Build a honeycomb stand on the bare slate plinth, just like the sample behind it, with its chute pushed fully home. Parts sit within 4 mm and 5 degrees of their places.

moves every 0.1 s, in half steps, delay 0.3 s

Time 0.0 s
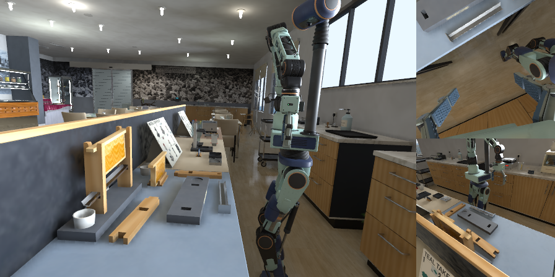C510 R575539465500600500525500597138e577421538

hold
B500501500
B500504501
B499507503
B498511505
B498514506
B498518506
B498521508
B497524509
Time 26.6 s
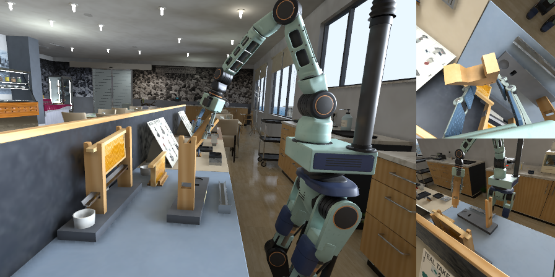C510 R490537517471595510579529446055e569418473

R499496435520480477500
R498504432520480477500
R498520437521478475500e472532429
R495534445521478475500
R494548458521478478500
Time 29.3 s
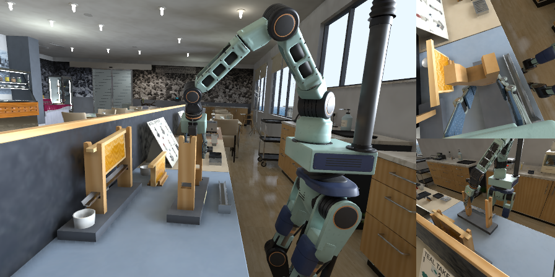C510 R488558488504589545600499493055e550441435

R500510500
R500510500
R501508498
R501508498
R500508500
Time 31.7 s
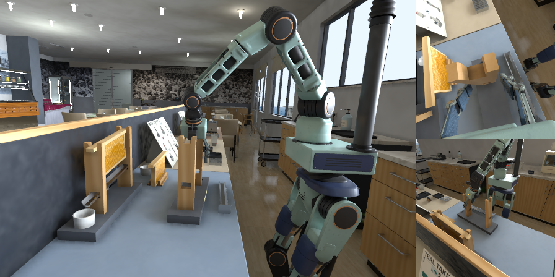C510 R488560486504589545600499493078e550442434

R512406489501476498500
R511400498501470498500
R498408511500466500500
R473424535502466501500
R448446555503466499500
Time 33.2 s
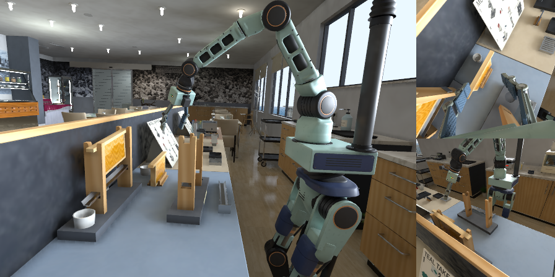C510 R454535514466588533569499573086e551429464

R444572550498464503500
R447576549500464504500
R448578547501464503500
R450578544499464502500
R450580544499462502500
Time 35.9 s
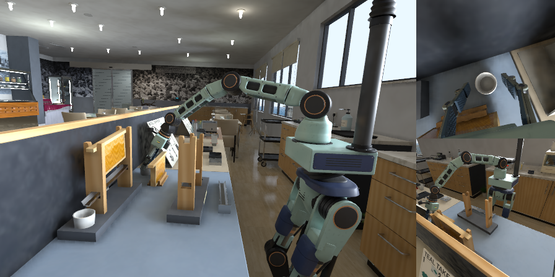C510 R420590542451587503506500600086e526483518

hold
R500500500500500500464
hold
hold
hold
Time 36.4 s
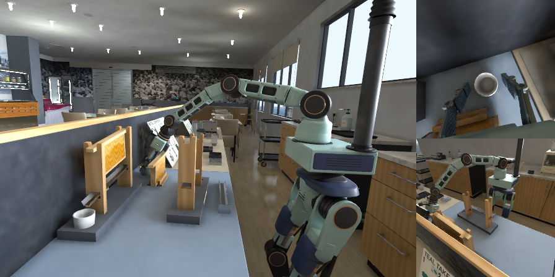C510 R419591541450587503506500600086e526485518

hold
hold
hold
hold
R502490501500500500490
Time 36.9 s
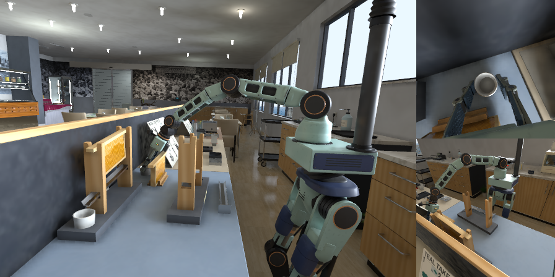C510 R419591541450587503506500600057e526485518

R502478501
R503458499500494500500
R509440497500486500500
R522420492500476500500
R531408489498468499500
R535402487498466499500
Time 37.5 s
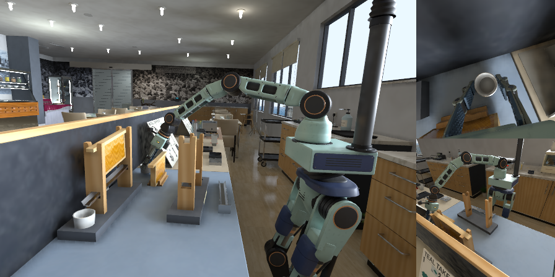C510 R420582541450587501501500600057e529478519

R539404484498466499500
R550412478498464499500
R566426471498464499500
R580454464498464499500
R591482459498464499500
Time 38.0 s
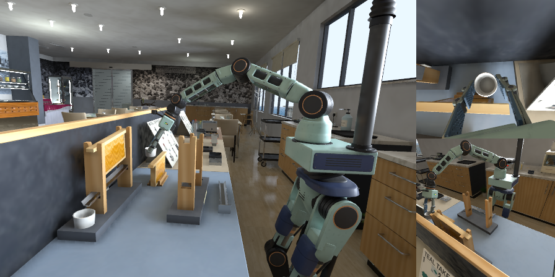C510 R431557537453587486470499595057e542460527

R594508458498464499500
R592526457498464499500
R590540456499466497500
R589546457499466497500
R588548459498464499500
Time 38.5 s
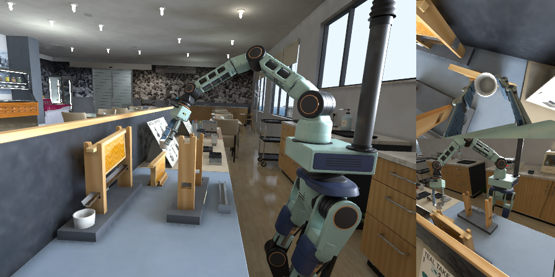C510 R453552527458587473443498582057e559449534

R587550461498466499500
R584554461498474499500
R579554463499484497500
R566556471499492497500
R547552478
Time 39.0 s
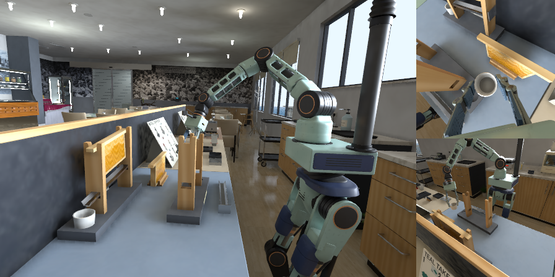C510 R477565516469587462420498560057e568451541

R528546487
R510534495
R503518499
R499506502
R499502502
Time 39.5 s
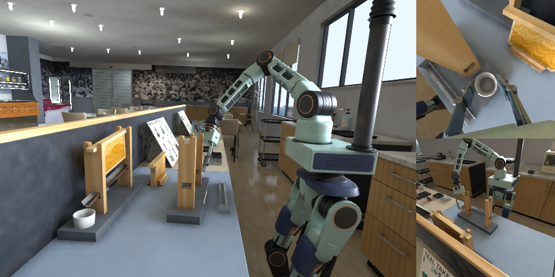C510 R490580510472587459417500556057e569455545

hold
hold
hold
R500500500
R497504498499500502500
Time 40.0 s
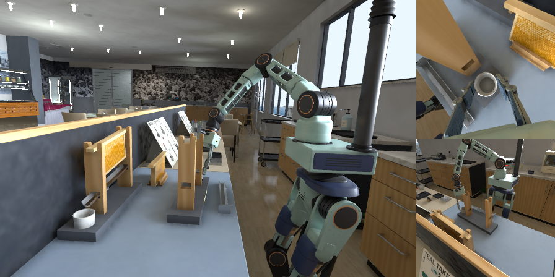C510 R490581510472587460417500556057e569456545

R497508498
R498510499
R500510500
R500510500
R500508500
R500508500
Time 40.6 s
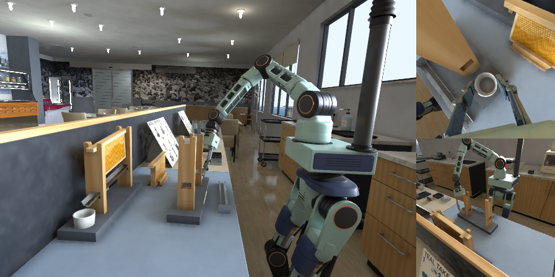C510 R489584510472587459417499556057e568458546

R500506500
R500506500
hold
hold
R500500500
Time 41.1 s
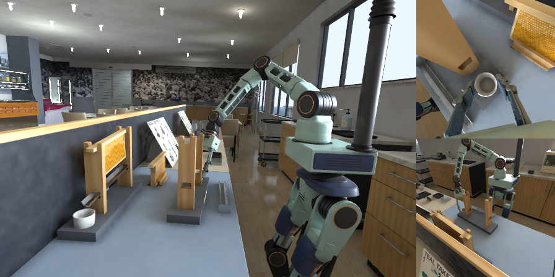C510 R489585510472587459417499556057e568459547

hold
hold
hold
R500500500500500500522
hold
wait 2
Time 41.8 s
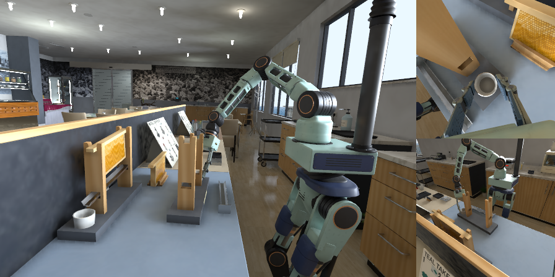C510 R489585510472587459417499556059e568459547

hold
hold
R500496500
R503488502
R507474504500502500500
R514460504501506498500
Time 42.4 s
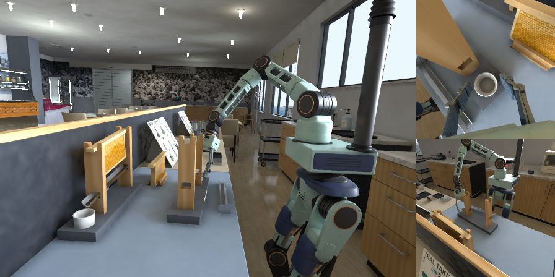C510 R489585510472587459417499556079e568459546

R528452497503512495460
R549450479505522489460
R562454459508528484460
R559464441508530484460
R549472427508530484470
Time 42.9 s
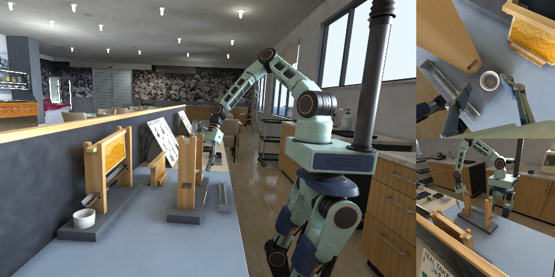C510 R498573507472590466426502567067e574445539

R539478418506530483500
R528484411506530483500
R522488410508530484500
R517490411508528484500e478470386
R517492407506530483500e482482398
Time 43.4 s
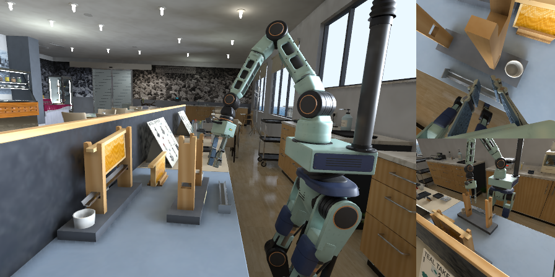C510 R509567488477595479446506584030e570425510

R517496407506530483500e484490407
R517502407508530484500e482498413
R516508408507530485500
R517522411507530485500
R517536418508530484500
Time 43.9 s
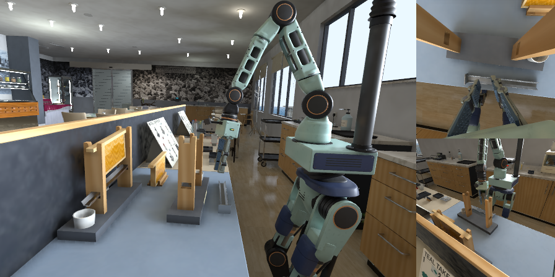C510 R514565463488599491473505596030e565420482

R513546435507528485500
R509550453505522489500
R505542477502512494500
R502530494499506497500
R500516500
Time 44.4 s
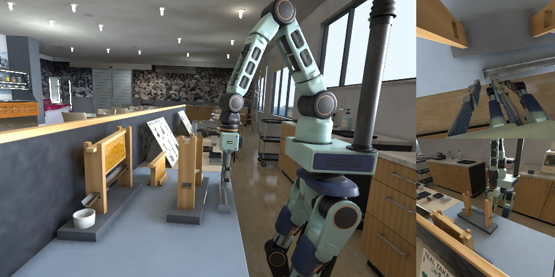C510 R518576443501600500500500600030e554427462

R500506500
R500502500
R500502500
hold
hold
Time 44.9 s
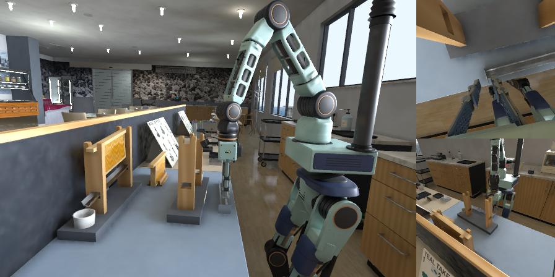C510 R518580443502600500502500600030e550430460

R500502500
R502512501
R503526502
R503538502500498500500
R502544501
R499538502499500502500
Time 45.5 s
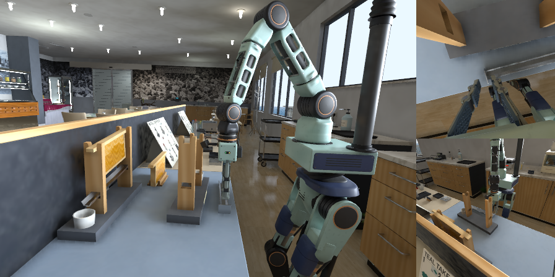C510 R518582443502600500502500600030e548432459

R500528500
R500516500
R498508499
hold
hold
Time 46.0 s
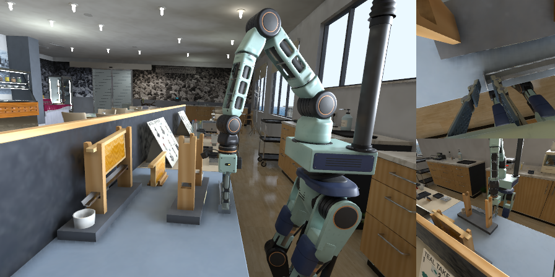C510 R519591443501600499501501600030e542438457

R500500500500500500470
hold
hold
hold
hold
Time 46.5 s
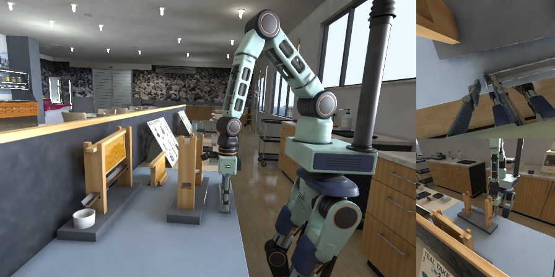C510 R518592443501600499501501600022e542439456

hold
hold
hold
R502490501
R501478498
R499464490
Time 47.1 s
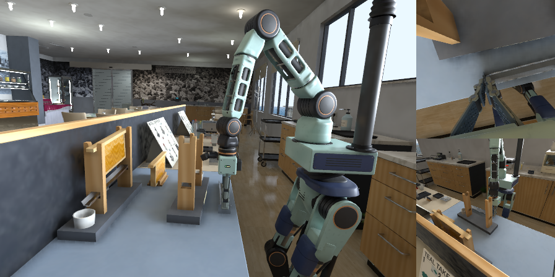C510 R518592443501600499502501600003e542439456

R495452478
R488446452
R482450424
R478460408
R476466404
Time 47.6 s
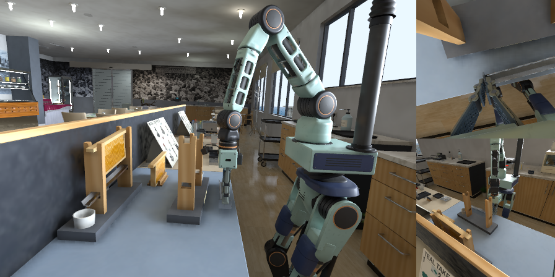C510 R517582437501600499502501600003e549432457

R476472404
R476474404
R475476403
R476474401497502501500
R476476404
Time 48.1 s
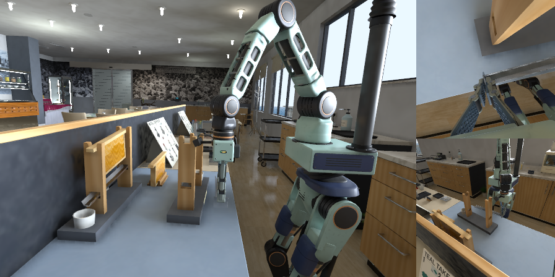C510 R512573414501600499502501600003e552433446

R475476403496502502500
R476478401496502502500
R475478403497502501500
R472476403497502501500
R469476404494502501500
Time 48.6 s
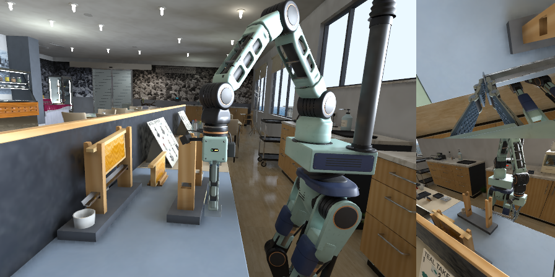C510 R505567387501600497503503600003e551440435

R465476406494502501500
R460476410496502502500
R448476419496502502500
R433476433497502501500
R428482471
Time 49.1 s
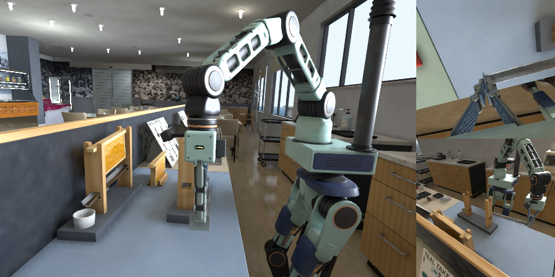C510 R496560361502600494506506600003e547454423

R433490504
R455494521
R482496524
R496498517
R499498509
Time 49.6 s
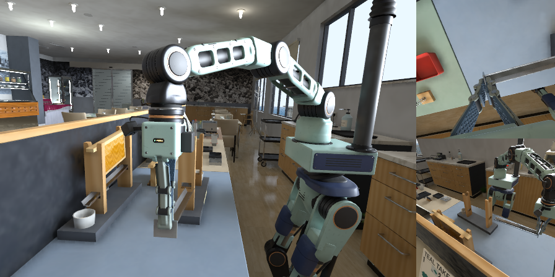C510 R479556352502600492507508599004e540473419

hold
hold
hold
R502498501502500501500
R501498506504500500500
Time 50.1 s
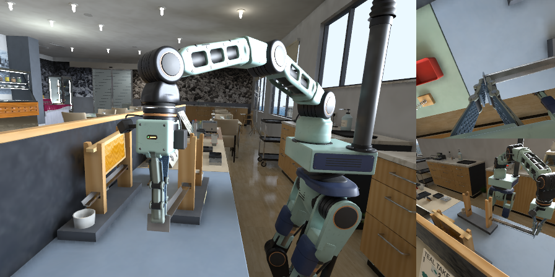C510 R478556355501600492507508599003e540470420

R501498510
R501502513504500500500
R501500513504500500500
R502500511
R502500511
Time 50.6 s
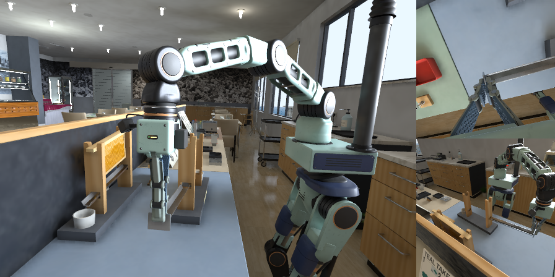C510 R478556356501600494507506600003e540469421

R501500510
hold
hold
R501500513
R503502528501500498500
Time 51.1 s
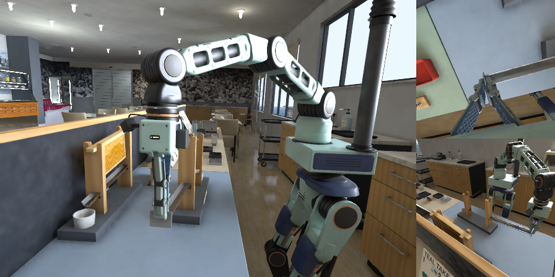C510 R478556359501600494507505600003e540467422

R503504547
R504506564
R505506577
R508506584
R508508588
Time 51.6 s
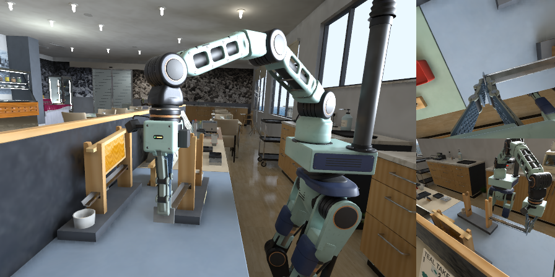C510 R479558370501600494507506600003e540459428

R508508588
R506506587
R506508587e499470549
R506508583e499474547
R505506577e502478537
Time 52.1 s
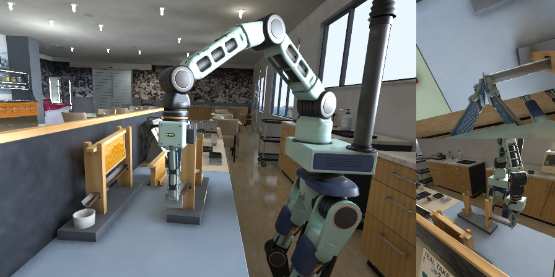C510 R481560394501600494507506600003e542446441

R506504561e503484528
R505504548e504490519
R502502527e502494508
Re499498502
R499500502
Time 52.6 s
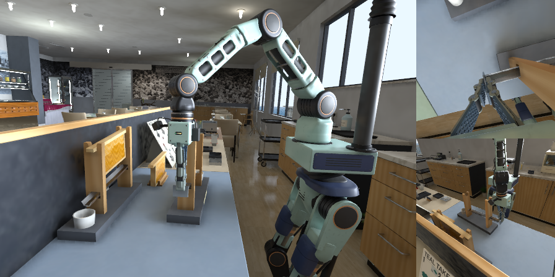C510 R482562411501600494507506600003e542440451

hold
hold
R502498501
hold
hold
hold
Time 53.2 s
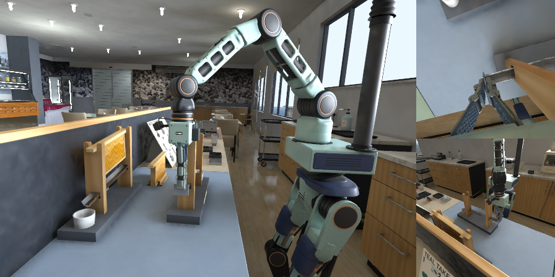C510 R482562412501600494507505600003e542439452

R500498504
R502498508500500500500
R501498510
R501500510
R501500510
R501500510
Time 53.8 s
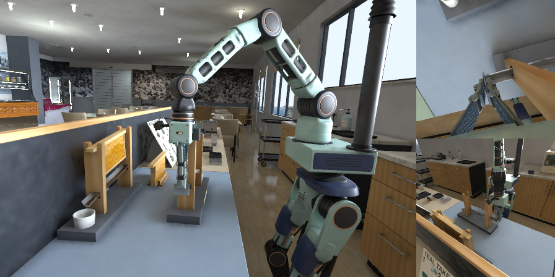C510 R483562413501600494507506600004e542439453

hold
hold
hold
R501498503
R501498506
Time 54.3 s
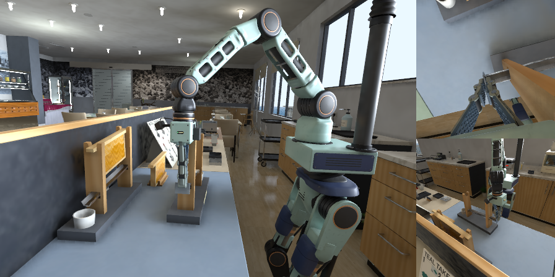C510 R483562415501600494507506600003e542438454

R501500506
R501502506
R500502504
R500502504500500500514
R501502503500500500509
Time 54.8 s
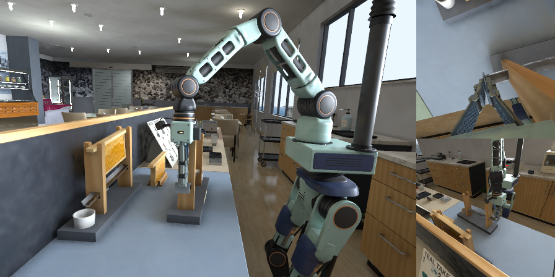C510 R483562417501600494507506600003e543438455

hold
hold
hold
hold
R500498500
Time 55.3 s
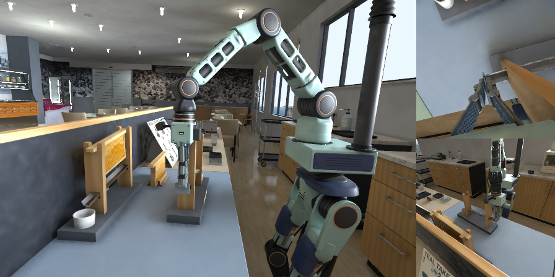C510 R483563417501600493507506600015e542438455

R500488500
R500476500503500499500
R500462500510500499500
R500458496517500499500
R500476474523500498500
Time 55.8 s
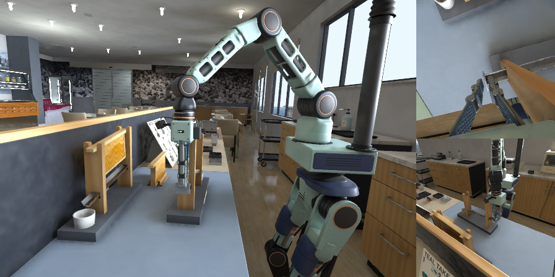C510 R483559417502600496507504600015e543437455

R497502457527500498500
R497522453529500500500
R498530458529500500500
R499540476527500498500
R501548491527500498500
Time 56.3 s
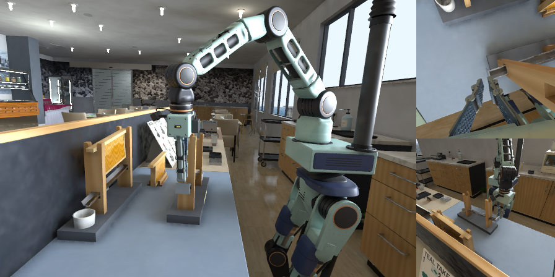C510 R482556410503599516507484598015e544443441

R501542503519500500500
R501528506509500501500
R500514507
hold
R499502502
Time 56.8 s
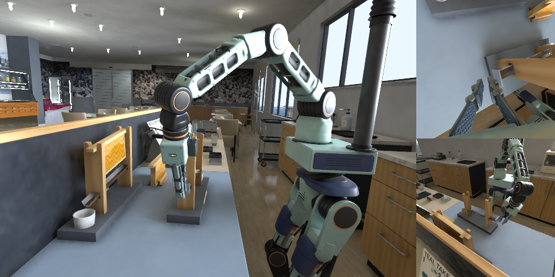C510 R483567407504593535507464593015e541457428

hold
hold
hold
R501504513
R502506527
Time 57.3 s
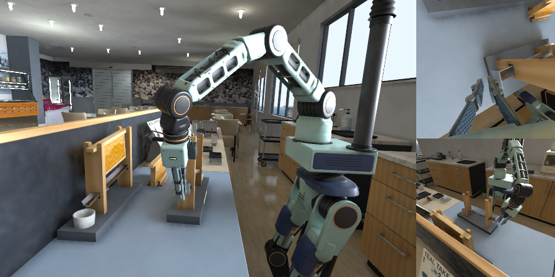C510 R482568408504594535507465593015e541457428

R501498539
R502490544
R502488544
R503490540
R503492533501500498500
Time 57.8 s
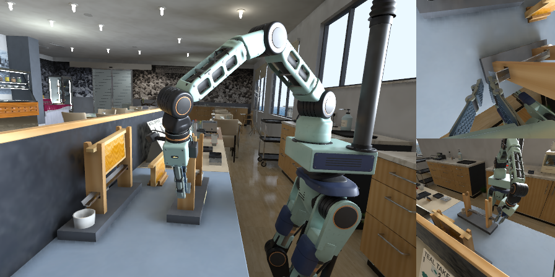C510 R483567417504594535507465593015e541453432

R502494527
R500496519
R501498510
R501498506
hold
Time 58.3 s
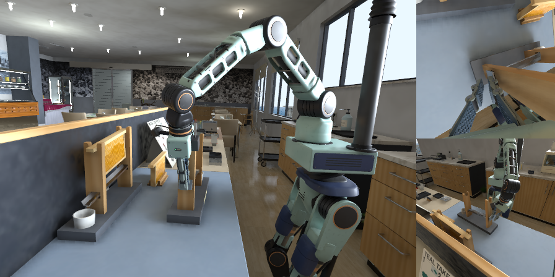C510 R483565424504594535507465593015e542449436

R501500503
hold
hold
hold
R499498490
R498494477500500500540
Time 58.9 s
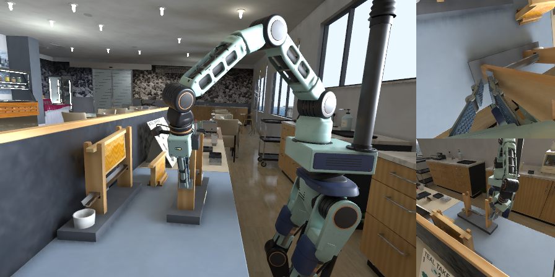C510 R483565425504593535507465593015e542448436

R491482463500500500540
R483468453500500500540
R473450438
R466438431499502502500
R457430449498512503500
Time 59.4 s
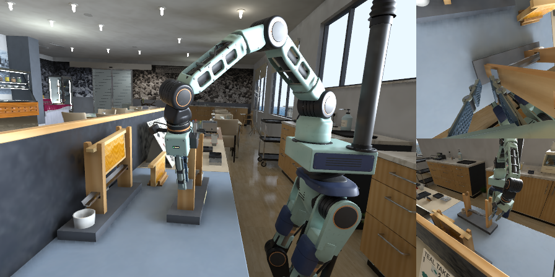C510 R481560416504593535507464593045e542451434

R449430484497524505500
R446440532495530508500
R450454575495532511500
R454466597496532509500
R461476598496532509500
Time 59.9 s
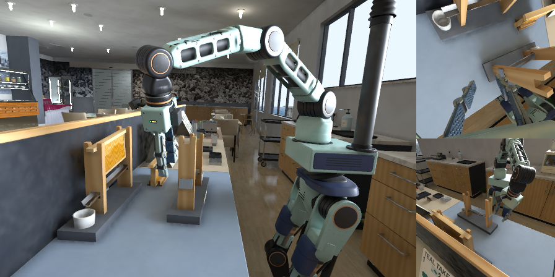C510 R469543409506594532522467592056e538457432

R464482600496534509500
R467482603496534509500
R468486605496532509500
R468488605498532511500
R471488605499532509500
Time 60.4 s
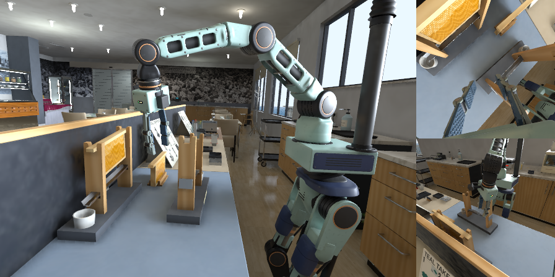C510 R459536437506596527552474581056e535450446

R472490603497532508500
R471494605496532509500
R471496605498532511500
R472496603499532509500
R472498603499532509500
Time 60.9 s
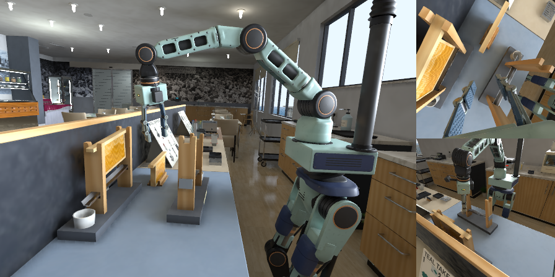C510 R450533466506597522577482561056e532449460

R472502606499534509500
R475508605498534511500
R475518605498532511500
R479532596499532509500
R488558578499532509500
